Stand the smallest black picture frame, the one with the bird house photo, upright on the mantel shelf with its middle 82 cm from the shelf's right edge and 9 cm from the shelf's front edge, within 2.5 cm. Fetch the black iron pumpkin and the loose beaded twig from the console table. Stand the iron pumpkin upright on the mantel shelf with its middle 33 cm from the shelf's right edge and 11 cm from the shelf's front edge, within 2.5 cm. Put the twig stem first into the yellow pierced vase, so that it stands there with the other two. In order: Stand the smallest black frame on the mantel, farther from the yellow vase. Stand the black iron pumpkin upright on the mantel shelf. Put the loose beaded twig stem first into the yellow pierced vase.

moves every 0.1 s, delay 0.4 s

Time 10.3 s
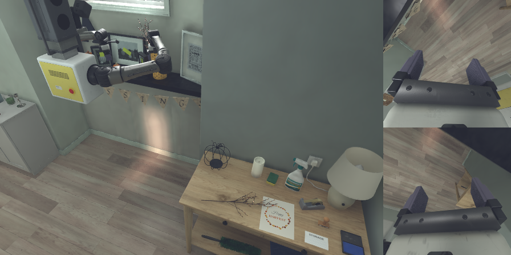C538 R434675691497599513597500523094e459651611 L338679708510599502529499404094e254646724

hold
B500499496
B500496486
B500492473
B500488459
B501485447
B501483437
B502480430
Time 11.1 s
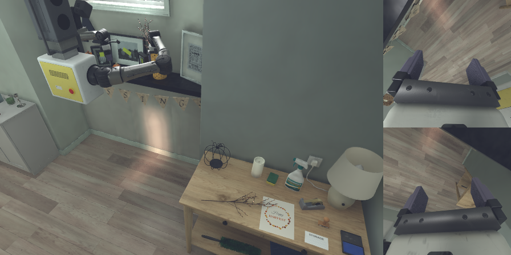C538 R437675688498599513598500520094e459651608 L341679707510599501527499404094e257646725

B504479425
B505479423
B505479424
B507480428
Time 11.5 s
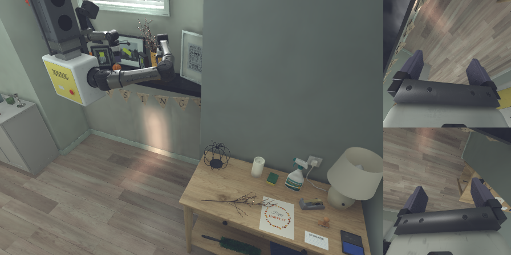C538 R456674664500599513600500504094e464651584 L364679698511599500511499401094e281646729

B508483434
B507486442
B505488453
B504491465
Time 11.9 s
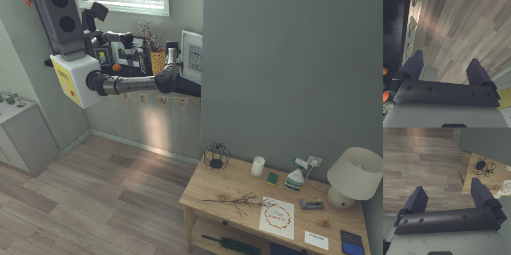C538 R476675627503599513598500482094e466651548 L394679681510599497488498401094e320646730

B503495479
hold
hold
hold
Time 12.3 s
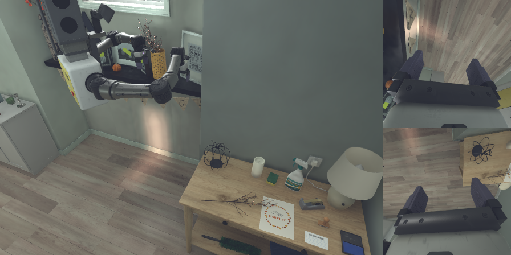C538 R485674600505599512594500466094e462651521 L413679666510599496472498404094e350646726

hold
hold
L497500504499497500500
L494500509498494501500
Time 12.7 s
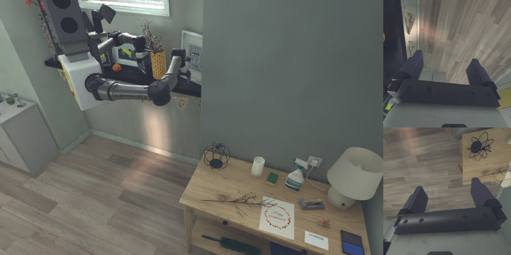C538 R486675596505599512593500464094e461651516 L416679664509599496470499405094e356646725

L490500516497490502500
L487500521497486503500
L484500524496483503500
L484500524496482503500
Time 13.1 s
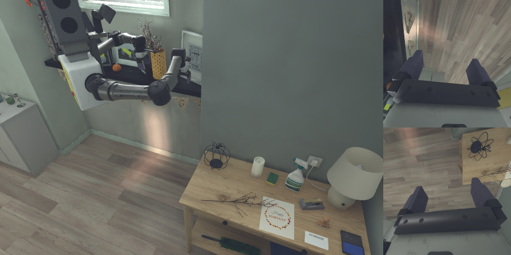C538 R486675596505599512593500464094e461651516 L415679665510599495473498404094e356646725

L484500525495482503500
L484500525495483503500
L484500525496483503500
L484500524496482503500
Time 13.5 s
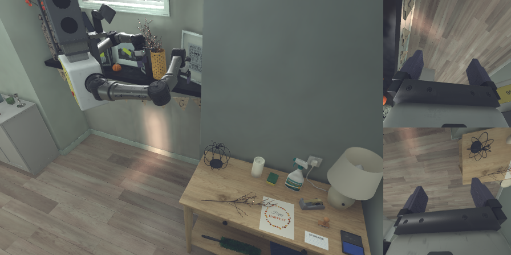C538 R486675596505599512593500464094e461651516 L409679674507599491494492401094e347648730

L485500523496482503500
L485500523495482503500
L486500524495482503500
L486501524496483503500e473501504
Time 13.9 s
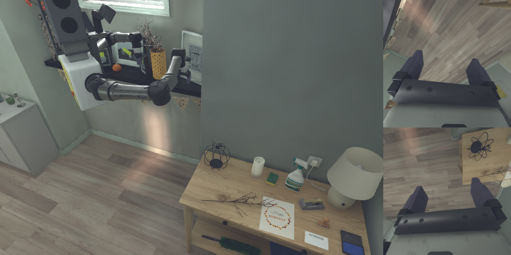C538 R486675596505599512593500464094e461651516 L403679685506599487520486403094e335650735

L486501524496483503500e473500503
L486500524496482503500
L486500524495482503500
L486501523495483503500
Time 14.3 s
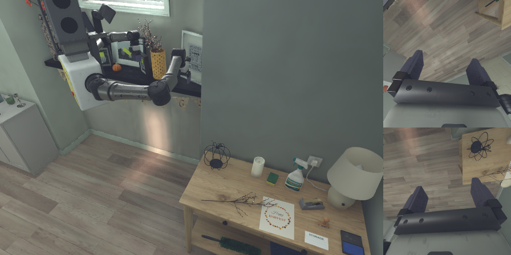C538 R486675596505599512593500464094e461651516 L397679694506598481545480413094e323652738

L486501523496483503500
L487501523496482503500
L487501524496482503500
L487501524495482503500
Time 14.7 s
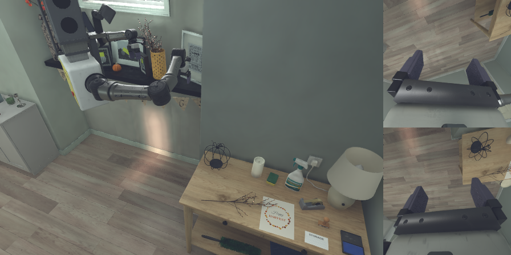C538 R486675596505599512593500464094e461651516 L391679705507597476567477429094e312652739

L487501523495483503500
L488501523496483503500
L488501523496482503500
L488501523496482503500
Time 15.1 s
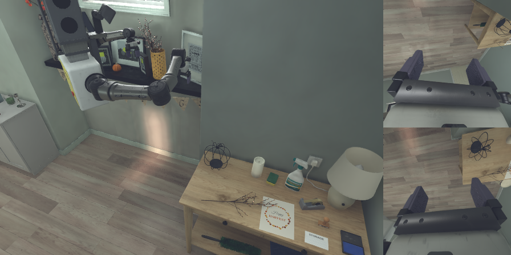C538 R486675596505599512593500464094e461651516 L385679715510596472584477451094e303654739

L487501523496483503500
L488501524496483503500
L488501524495482503500
L488502523495482503500
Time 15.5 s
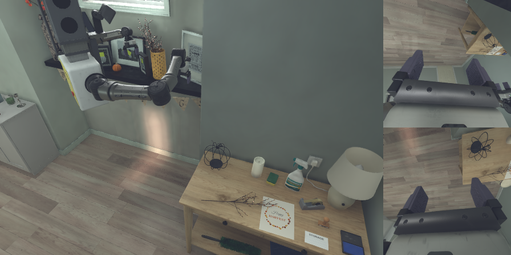C538 R486675596505599512593500464094e461651516 L380680724514594469595478476094e295656738

L488502523496482503500
L489501523496482503500
L489501523496483502500
L489502523496483502500
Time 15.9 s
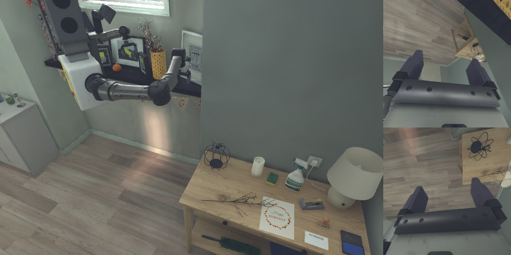C538 R486675596505599512593500464094e461651516 L375680735518592466598482503094e289657737

L488502524495482503500
L489502524495482503500
L489502524496482503500
L489502524496483503500
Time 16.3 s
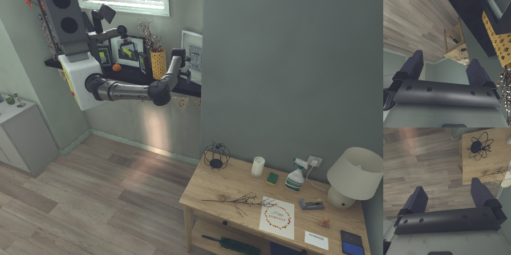C538 R486675596505599512593500464094e461651516 L370681744523591466595486529094e284658736

L490502523496484503500
L490502521496484503500e496498498
L492502516497488502500e497498499
L495501512498492501500e498499499
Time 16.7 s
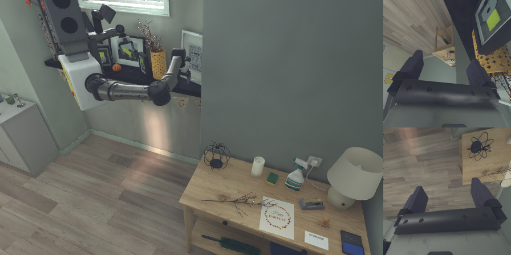C538 R486675596505599512593500464094e461651516 L365682755528590467584493553094e281658735

L498501506e499499499
hold
hold
hold
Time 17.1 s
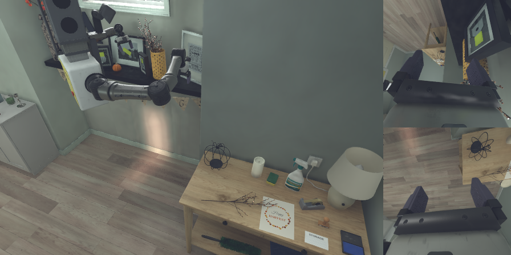C538 R486675596505599512593500464094e461651516 L362683763532589468572499569094e280658734

L505502505500500500478
L512505512
L522508520499500499500
L528510526498501498500
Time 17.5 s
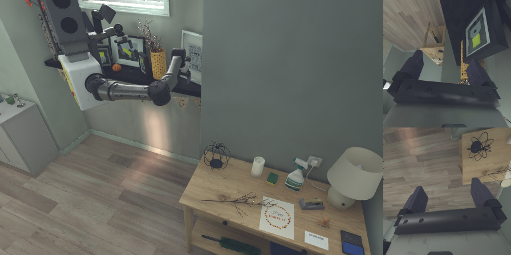C538 R486675596505599512593500464094e461651516 L361683764532589468571500571094e280658734

L533512530498501498500
L534514531498501498500
L531515526498501498500
L527514518499501498500
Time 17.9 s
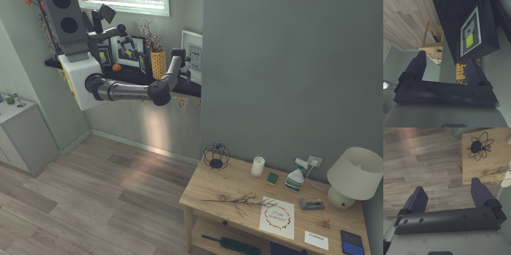C538 R486675596505599512593500464094e461651516 L368685770533588467571500571078e286658736

L521515508
L517515500
L512517496
L510517494
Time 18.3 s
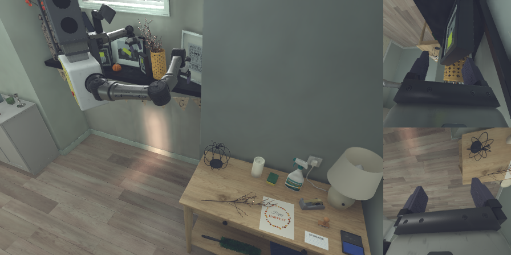C538 R486675596505599512593500464094e461651516 L381691781535586463572501569072e307658739

L508516493
L506514494
L504508497
hold
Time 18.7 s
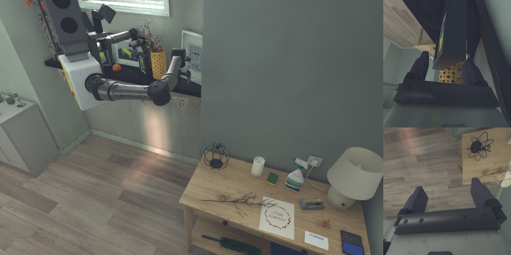C538 R486675596505599512593500464094e461651516 L388697781535586463572500569072e315661739

L500500500
L499500500500500500461
hold
hold
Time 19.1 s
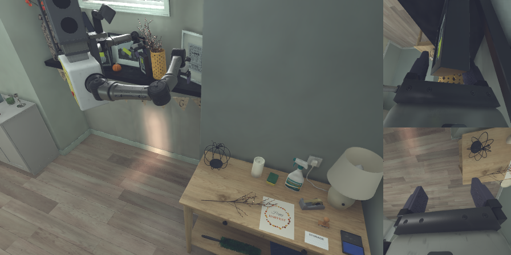C538 R486675596505599512593500464094e461651516 L390702779535586463572500569072e315663739

hold
hold
hold
hold
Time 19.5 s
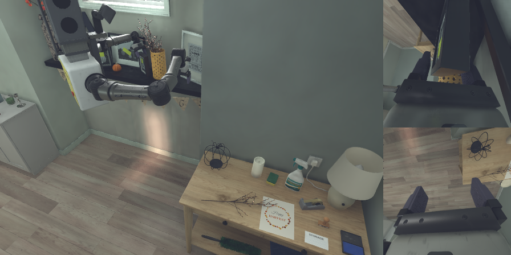C538 R486675596505599512593500464094e461651516 L390702779535586463572500569061e315663739

hold
hold
hold
hold
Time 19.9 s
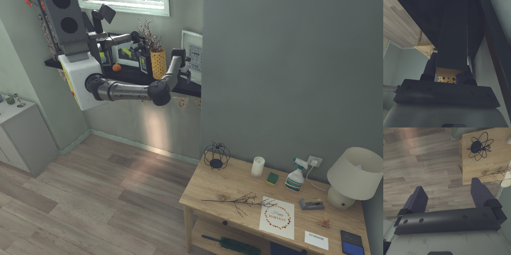C538 R486675596505599512593500464094e461651516 L390702779535586463572500569040e315663739

hold
hold
L500500501
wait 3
L497493500
L493487500500499500500
L483483500500496499500
R500500500 L472485500499492499500
L461490500499489500500
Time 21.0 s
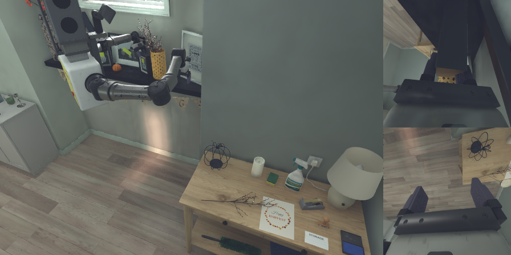C538 R486675596505599512593500464094e461651516 L390702780535586463572500569040e316663739

L455496501499487500500
L451499501500485499500
L451499500500485499500
L455499500499487500500
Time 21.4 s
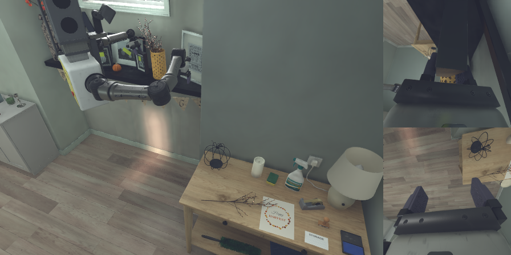C538 R486675596505599512593500464094e461651516 L381697779538586466566500575040e306661739

L461501500499489500500
L472505501499491500500
L483509501499495499500
L493512500500498499500
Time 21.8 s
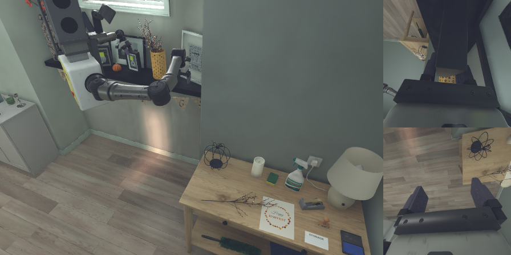C538 R486675596505599512593500464094e461651516 L361696780545586475549499587040e283662736

L496512500500499500500
L498507500
hold
hold
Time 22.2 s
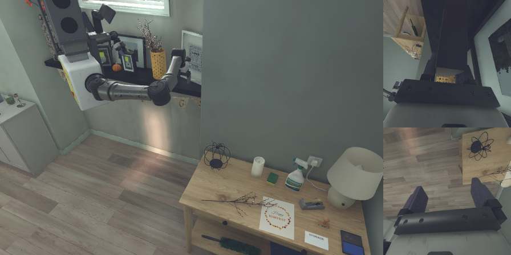C538 R486675596505599512593500464094e461651516 L350699780548585479539500592040e271662731

R501507496499502500460 L500500500500500500526
R502516490498505499460
R504526484497508499460
R505532480497511498500
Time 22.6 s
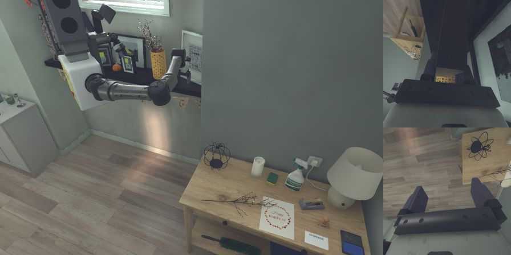C538 R486675596505599512593500464094e461651516 L350702780547586480539500592040e270662731

R506535477496512498500
R506536477496512498460 L499499501
R506536477496512498464 L496492502
R506536477496512498500 L492484503
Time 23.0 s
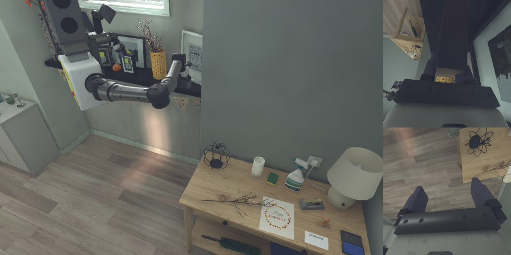C538 R488682591507599508590497456089e460654513 L350702780547586480539500592043e270662731

R506536477496512499500 L487475504
R505536478496512499500 L486471502501502499474
R505537477496513498500e494508489 L492478491503505499500
R505537477496512498500e495508492 L501489478504508499500
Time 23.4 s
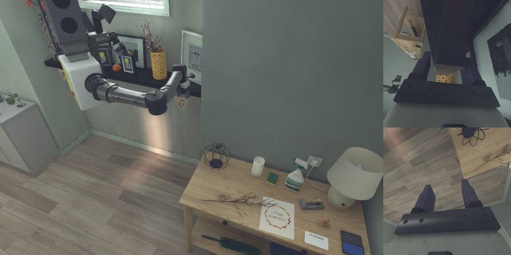C538 R490698582511599501580492441053e457659506 L348700780548586480539500592066e270662731

R506535476496512498500e495508492 L512500464506512499500
R506535477496512498500e496509494 L518507455508515498500
R506536477496512498500e497509496 L521511449509516497500
R505536477496512498500 L521511449509517497500
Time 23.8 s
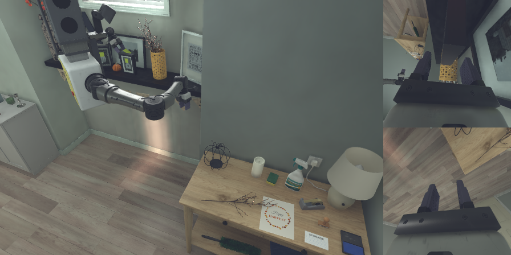C538 R492714572512599493568486428040e455664501 L344690778547586480543497590058e267661729

R505536477496512498500 L522510449509517498500
R505535477496512498500 L522511450509517498500
R506535477495512498500 L521510450509517497500
R505536477495512498500 L521511451509518497500
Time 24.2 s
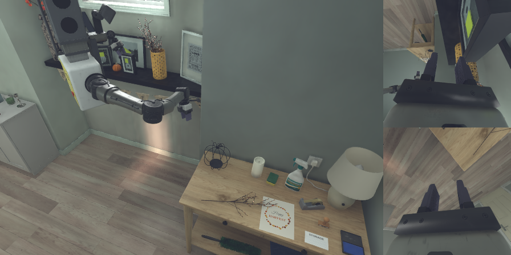C538 R495729562513598485554480418040e453667498 L352693759546587481561485578040e262661726

R505536478496512498500 L521511451509517498500
R505536477496512498500 L522512450509517498500
R505536477496512498500 L523514450509517498500
R505536478496512498500 L523515451509517498500e526502514
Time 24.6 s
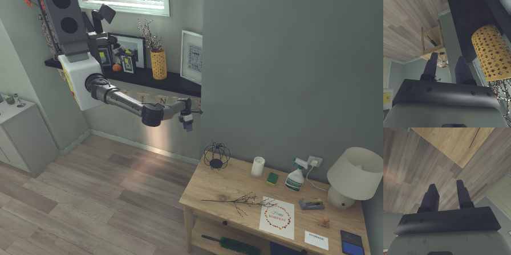C538 R497744552512596476538473411040e452672497 L361697738544588481577473558040e261661726

R505535478496512498500e501506506 L523517452509517498500e533501515
R505535478496512498500e502513509 L524518452508517498500e539502516
R505535478496512498500 L524520452509516499500e546505516
R505535477496512498500 L523521453509516499500
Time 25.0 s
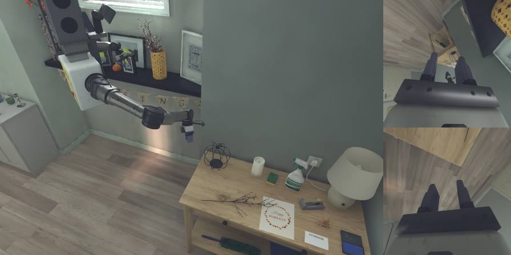C538 R499760542509594468521467408040e452677498 L370703717542589483588465532040e267662729

R505535477496512498500 L524522454509516499500
R504534479496512498500 L524523455509516499500
R503528483497509499500 L524524455509516499500
R503519488498506499500 L524525455509515499500e568515498
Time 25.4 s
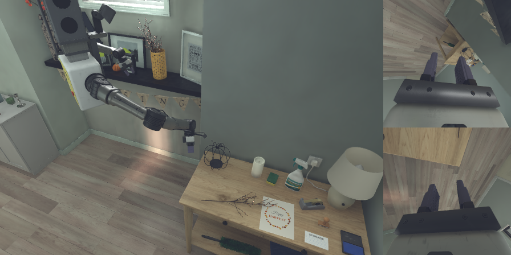C538 R501775533505592462503461408040e453683502 L380711696540590485592460505040e284663736

R502510493499503499500 L524526455509515500500e570516492
L525525457509515500500e568518486
L524526457509516500500e565518481
L524528457509516500500e563519475
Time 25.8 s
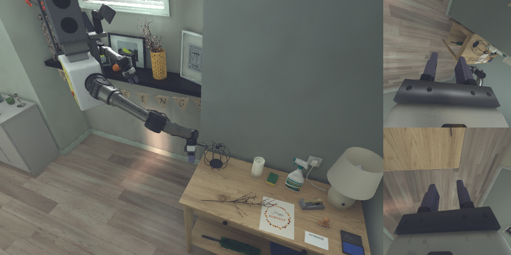C538 R503788525501590456489457411040e453691508 L390721677538592488589460478040e310669739

L524528458509515500500e559520470
L525528458509515499500e556518466
L525528458509515500500e553516462
L525529458509515500500e548515460
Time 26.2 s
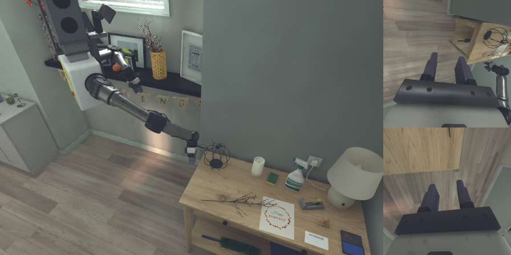C538 R503789524501590456487456411040e453693509 L400732658536593492581465453040e339676733

L525529459509515500500e544515456
L524530460509515500500e539514455
L524530460509515500500e536512453
L525530460509514500500
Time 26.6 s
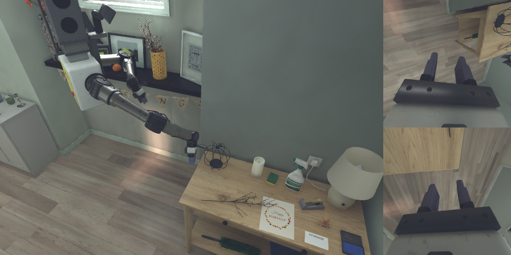C538 R503789524501590456487456411040e453693509 L411745641535594497568473432040e363684719

L525531460509514500500
L524531461509514500500
L524530462509514500500e520511448
L522528465508513500500e516509451
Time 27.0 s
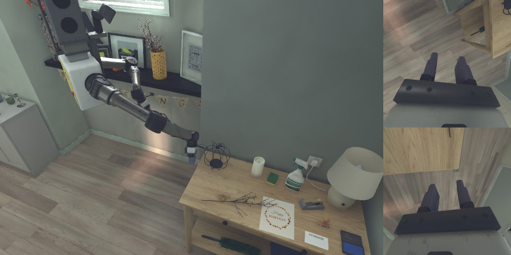C538 R503789524501590456487456411040e453693509 L421758623534594502552483416040e381690700

L517521473506510500500
L511514483504506500500
L506507492
hold
